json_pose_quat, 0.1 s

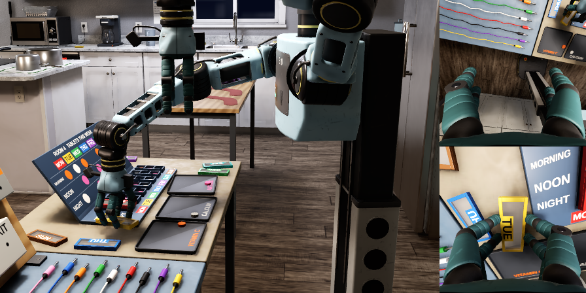R 538 21 43, 0 0 -100, -45 -89 0, 35, tips 19 -25 131, 19 26 131, -19 26 131, -19 -26 131. L 358 313 400, 0 0 -100, 0 -100 0, 112, tips 19 66 131, 19 -66 131, -19 -66 131, -19 66 131. Base. Camera 318 1277 572, -3 -96 -26, -100 4 -1
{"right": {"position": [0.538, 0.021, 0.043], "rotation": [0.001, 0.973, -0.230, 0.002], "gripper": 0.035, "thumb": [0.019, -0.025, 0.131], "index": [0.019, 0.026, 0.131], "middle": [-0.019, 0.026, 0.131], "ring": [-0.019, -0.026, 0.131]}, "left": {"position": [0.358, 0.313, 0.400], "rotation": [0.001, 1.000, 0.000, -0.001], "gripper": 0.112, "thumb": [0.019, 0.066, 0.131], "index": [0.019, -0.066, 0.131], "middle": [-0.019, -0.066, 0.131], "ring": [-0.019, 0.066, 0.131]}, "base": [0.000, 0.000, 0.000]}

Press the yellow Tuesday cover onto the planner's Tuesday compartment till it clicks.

{"right": {"position": [0.540, -0.005, 0.056], "rotation": [0.002, 0.906, -0.424, 0.001], "gripper": 0.020, "thumb": [0.019, -0.012, 0.127], "index": [0.019, 0.005, 0.124], "middle": [-0.019, 0.006, 0.125], "ring": [-0.019, -0.007, 0.125]}}
